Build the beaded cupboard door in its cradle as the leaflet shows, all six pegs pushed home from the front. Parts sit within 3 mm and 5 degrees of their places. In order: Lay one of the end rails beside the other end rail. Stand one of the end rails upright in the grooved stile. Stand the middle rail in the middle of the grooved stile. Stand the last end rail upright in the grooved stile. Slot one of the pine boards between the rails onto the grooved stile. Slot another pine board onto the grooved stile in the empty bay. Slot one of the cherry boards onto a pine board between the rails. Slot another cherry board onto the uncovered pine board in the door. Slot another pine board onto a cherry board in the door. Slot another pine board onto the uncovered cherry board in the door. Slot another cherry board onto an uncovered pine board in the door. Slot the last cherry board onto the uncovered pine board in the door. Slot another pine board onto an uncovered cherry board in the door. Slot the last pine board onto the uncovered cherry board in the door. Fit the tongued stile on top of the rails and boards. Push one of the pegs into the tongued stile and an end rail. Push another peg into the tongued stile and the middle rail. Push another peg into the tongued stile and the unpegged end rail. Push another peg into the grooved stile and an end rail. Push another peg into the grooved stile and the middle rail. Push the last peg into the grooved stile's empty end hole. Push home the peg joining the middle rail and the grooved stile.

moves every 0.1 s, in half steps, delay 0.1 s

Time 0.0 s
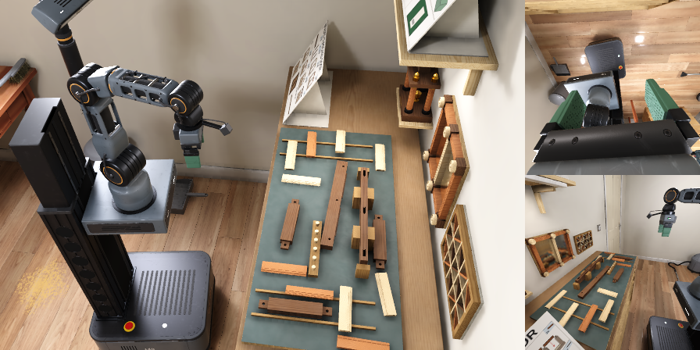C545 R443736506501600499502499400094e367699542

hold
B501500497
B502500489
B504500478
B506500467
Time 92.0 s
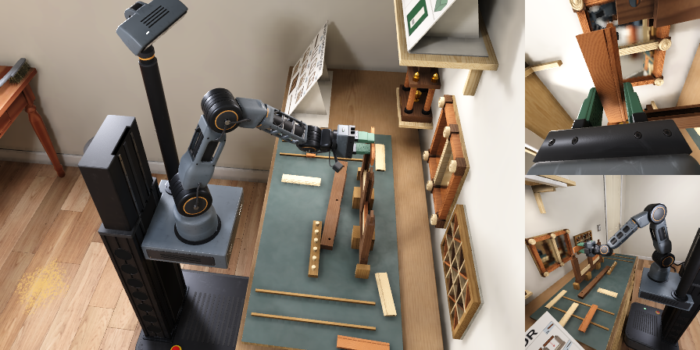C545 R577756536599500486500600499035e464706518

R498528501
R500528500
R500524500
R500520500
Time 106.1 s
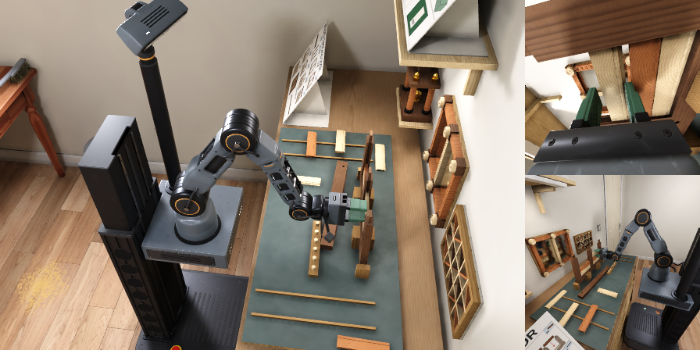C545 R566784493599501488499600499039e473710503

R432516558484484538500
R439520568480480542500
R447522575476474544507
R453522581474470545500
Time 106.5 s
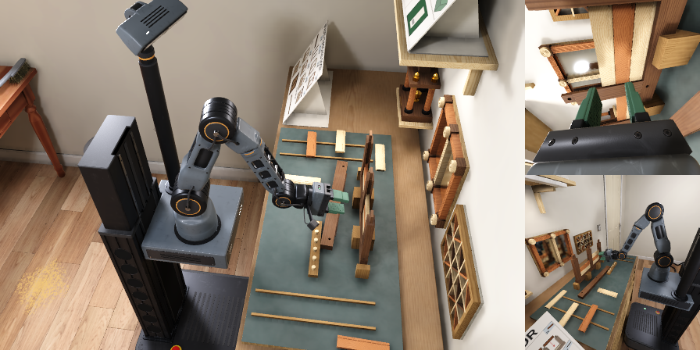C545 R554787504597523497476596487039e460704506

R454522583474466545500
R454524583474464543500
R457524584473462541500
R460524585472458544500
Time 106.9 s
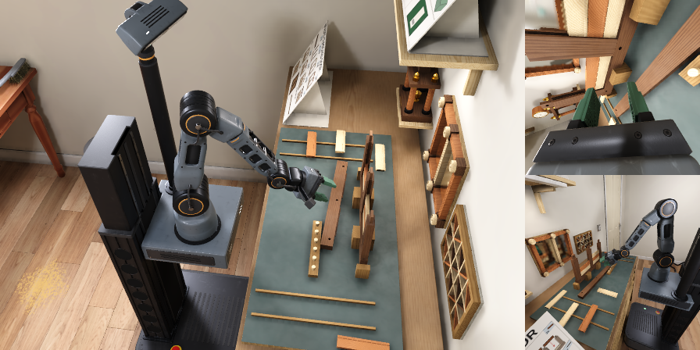C545 R542793524581558512452576456046e446700509

R460526585472456544500
R459528583471454542500
R460528585469452543500
R460530585468450545500
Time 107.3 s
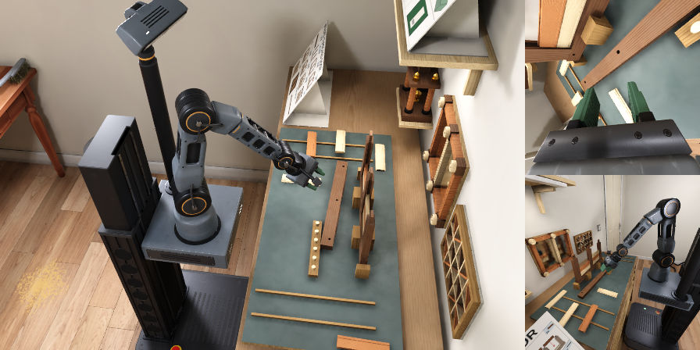C545 R534798540556581519451551429046e447700511

R460536580468450545500
R463544572470454545500
R467550562472458544500
R475546542478470534500
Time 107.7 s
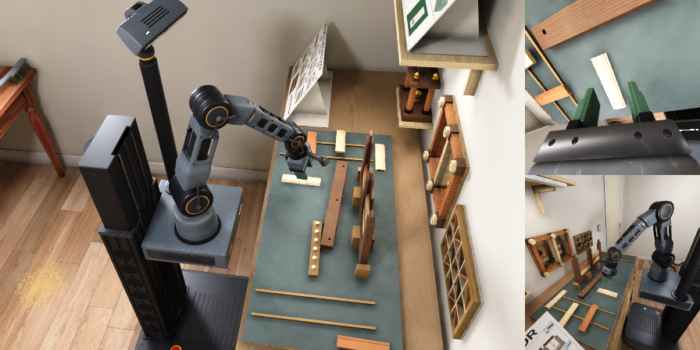C545 R524808558515598508473512405046e462706523

R487534524488484521500
R493518510495492509500
hold
R500500500500500500500
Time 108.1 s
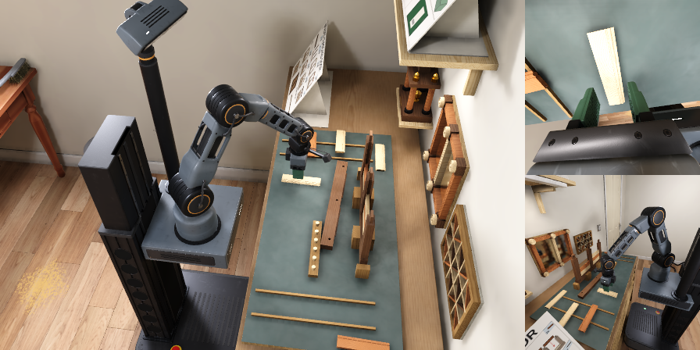C545 R522814563501600500483500401046e466709528

hold
hold
R500506500
R500516500
R501530502
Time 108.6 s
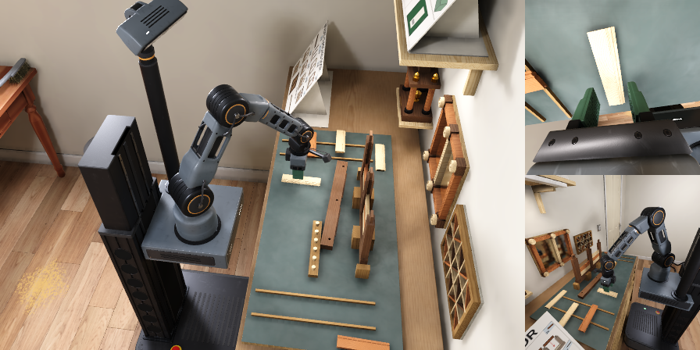C545 R521815563501600500483500401046e467710528

R501538502
R500536500
R500530500
R500520500
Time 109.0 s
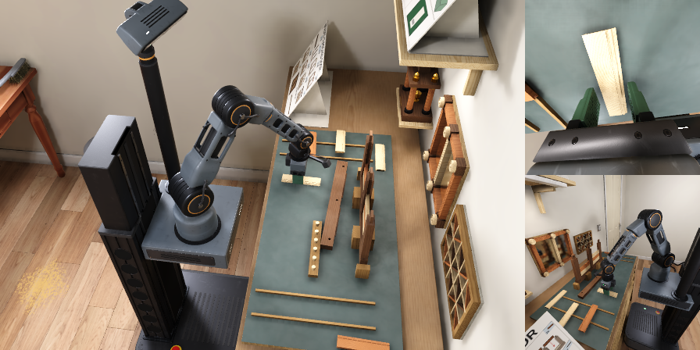C545 R522822563501600500483500401046e470712531

R500512500500500500481
hold
hold
hold
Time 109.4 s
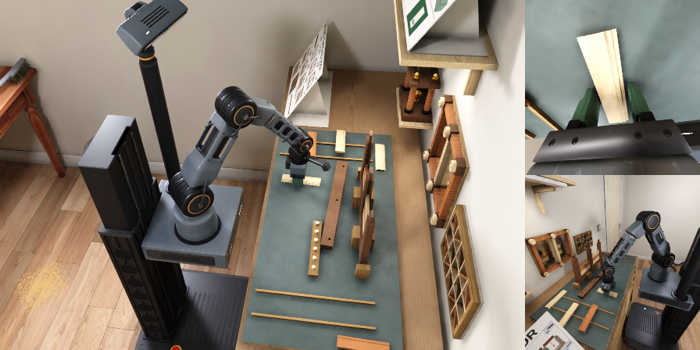C545 R522825563501600500483500401046e472714532

hold
hold
hold
R500492500
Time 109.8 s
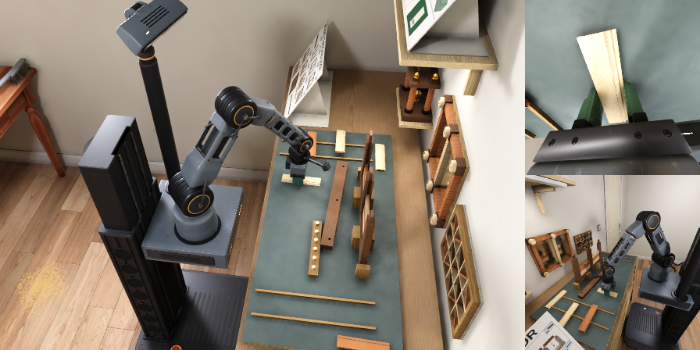C545 R522825563501600500483500401035e472714532

R502482499
R504464498505504496500
R508446498510508489500
R518430496519518480490
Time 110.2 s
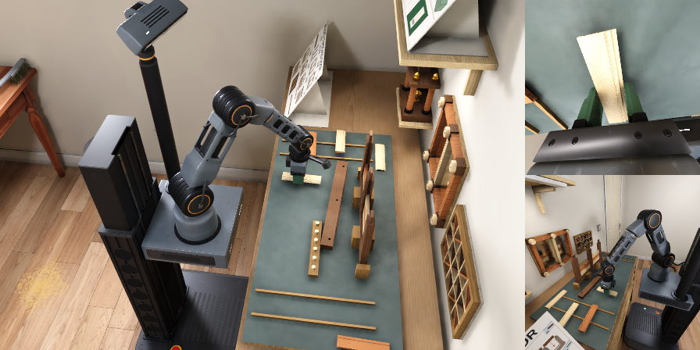C545 R522819563503600503481503402035e467710528

R531422490531528471500
R539420484536534464500
R544422482538538458500
R551424481538540458500
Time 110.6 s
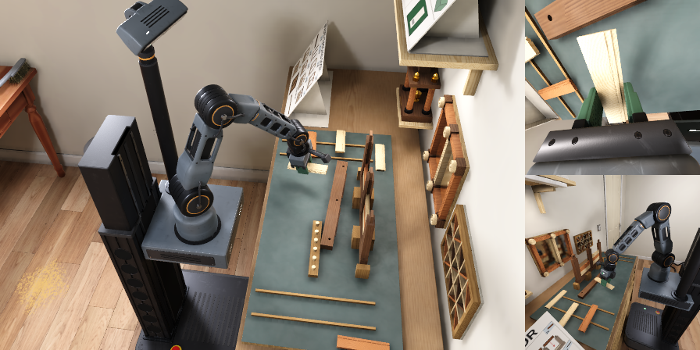C545 R529802561530593522465532412035e454702517

R555422477538542458500
R557422471535542457500
R556422470535542457500
R560422468535542456500
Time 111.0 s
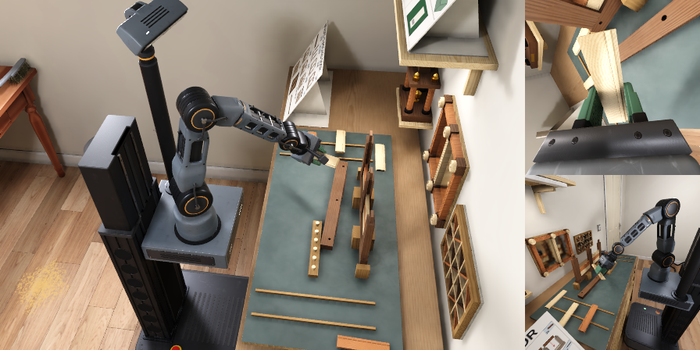C545 R541784555565569530457567439035e445700512

R563420464533542456500
R564422462530542455500
R566424461530542455500
R569428459530542455500
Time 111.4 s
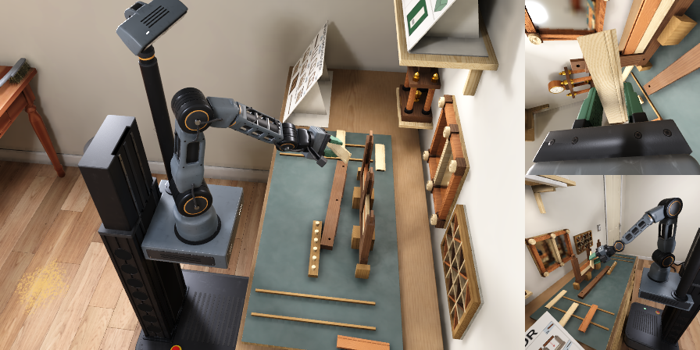C545 R553769548589541521467589468035e445700511

R571436458526542457500
R573454462522538461500
R572472469517532470500
R556492479509520481500
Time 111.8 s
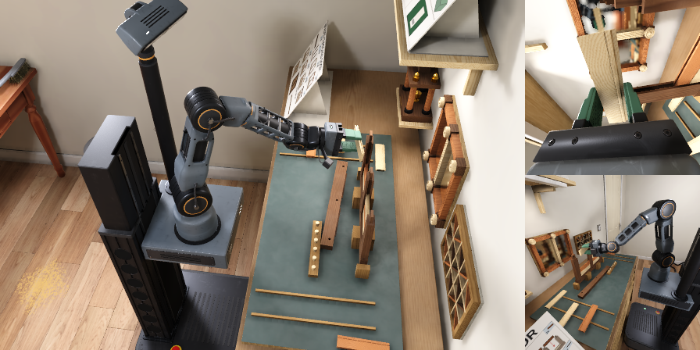C545 R571755538600505493494600496035e458704516

R534504489505510491500
R516504497
hold
hold
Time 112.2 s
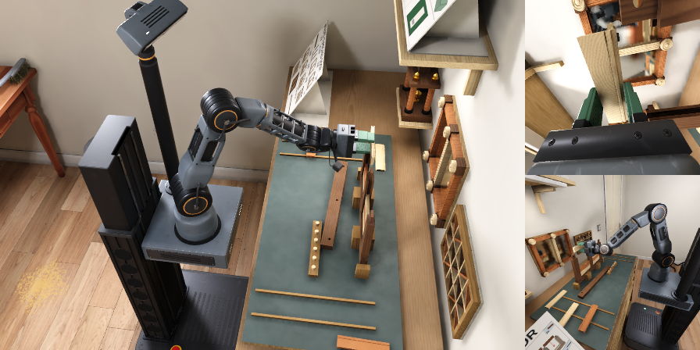C545 R577754536599499486501600500035e463706518

R500502500
hold
R500504500499500498500
R500508500
R498516501
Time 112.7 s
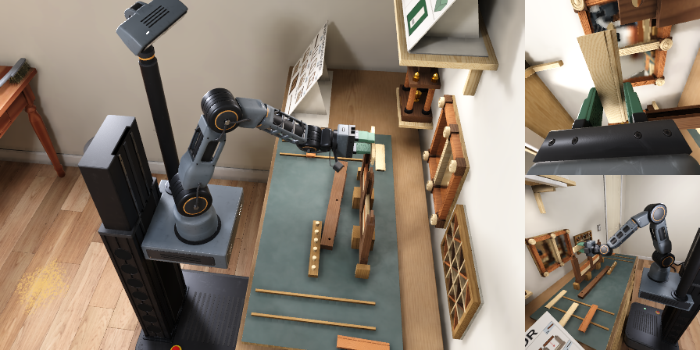C545 R577755536599499486501600500035e464706518

R498524501
R500528500
R500528500
R500524500
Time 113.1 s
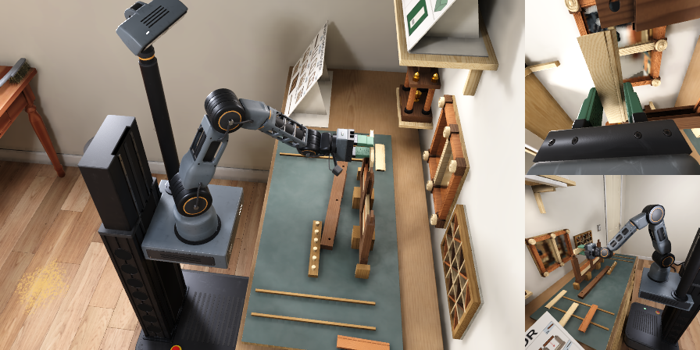C545 R577760536599499486501600500035e467707519

R500520500
R500516500
R499512498
R500508500
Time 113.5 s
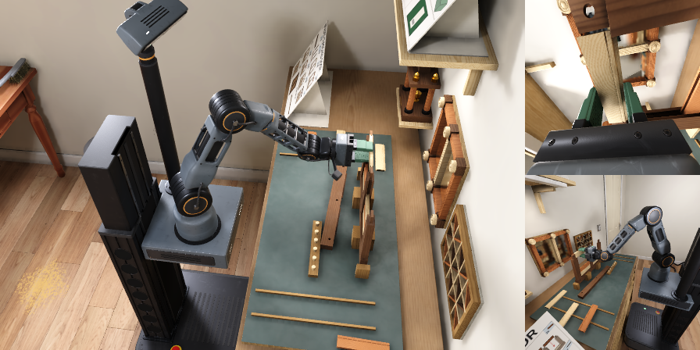C545 R577765536599499486501600500035e469709520

R500506500
hold
hold
hold
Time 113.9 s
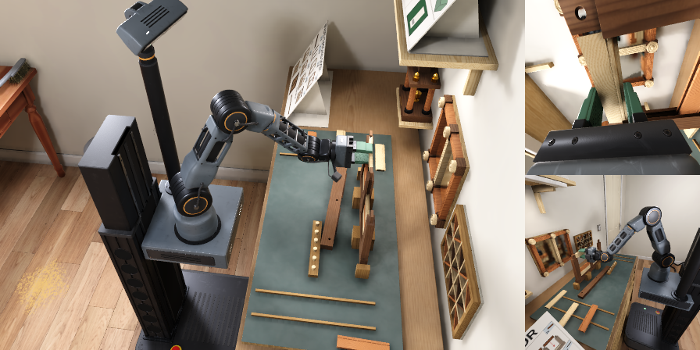C545 R577766536599499486501600500035e469709520

R502512499
R502526499
R500544500
R500558500
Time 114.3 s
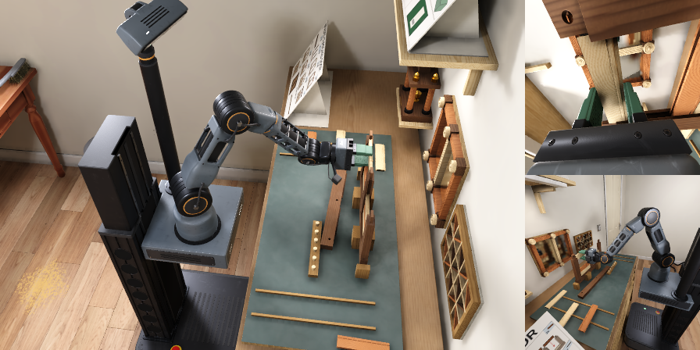C545 R577770536599499486501600500035e471710521

R500562500
R500556500
R500536500
R500518500500500500510
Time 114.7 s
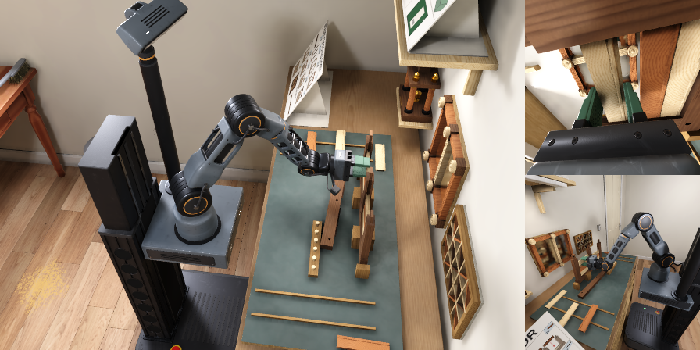C545 R577783536599499486501600500035e479716524

R499508498500500500504
hold
hold
hold
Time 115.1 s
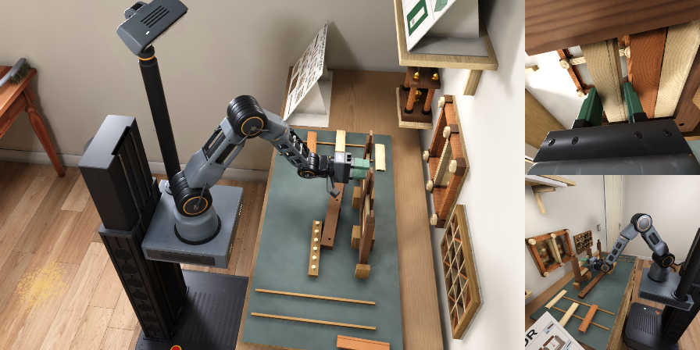C545 R577784536599499486501600500039e480717525

hold
hold
R494498501
R486500502498500501500
R467500504497498503500
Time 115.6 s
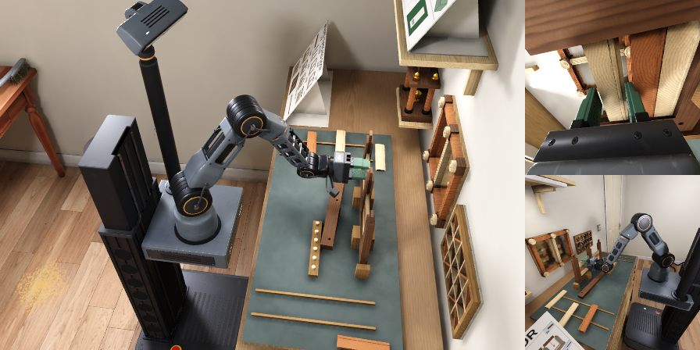C545 R576784536599499486501600499039e479716525

R445500505495496509500
R421500497489492518500
R408498483481488526500
R408496458476486533500
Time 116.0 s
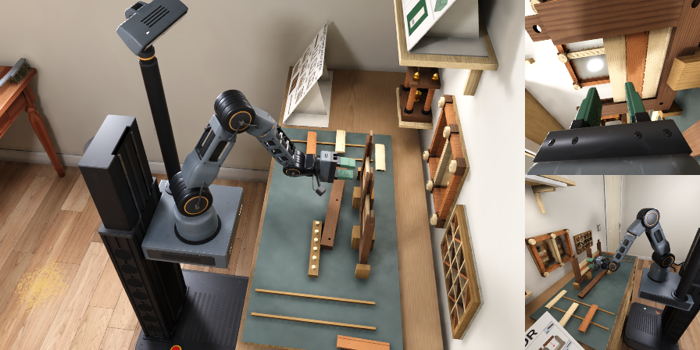C545 R562784536599508491491599492039e472711523

R418494432472490535500
R438492408470494536500
R456490390468498537507
R474490380468500535500
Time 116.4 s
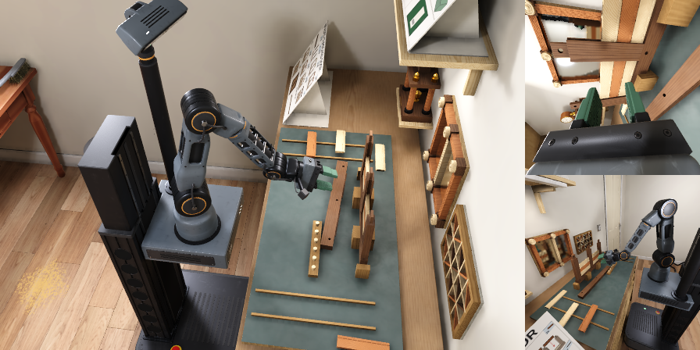C545 R545782516593535492464588468039e445700509

R486490374469500534500
R497490374472500535500
R504490370473498537500
R511492370474494539500
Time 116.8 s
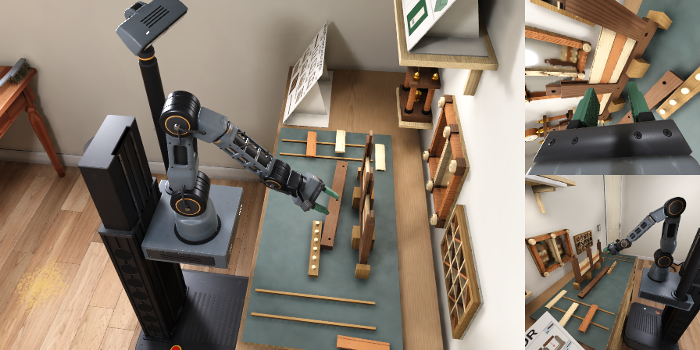C545 R544780489582555483445566450046e438699506

R514494368476492539500
R516498367480488542500
R516502367482482543500
R517504373485478540500
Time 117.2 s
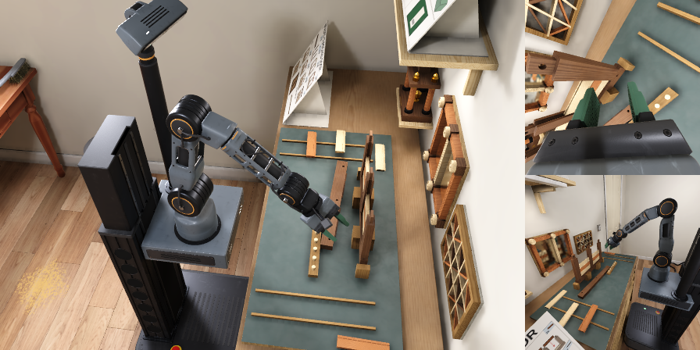C545 R547779461563575480434538435046e447700500

R518506382487476539500
R520510390491474537500
R519514397494474534500
R518518406494474531500
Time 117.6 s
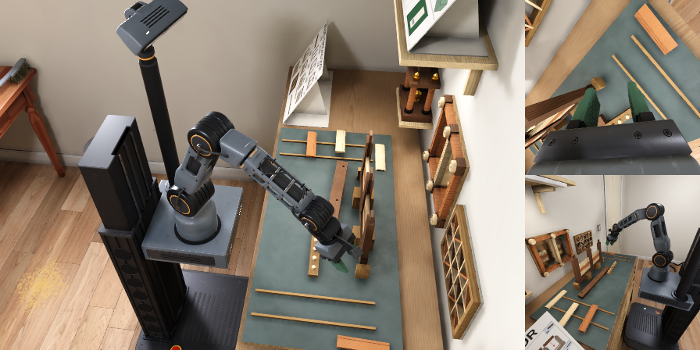C545 R551781437543589485441515421046e463707488

R518522415495476528500
R517528422498476525500
R515532427499476522500
R514538434499476522500
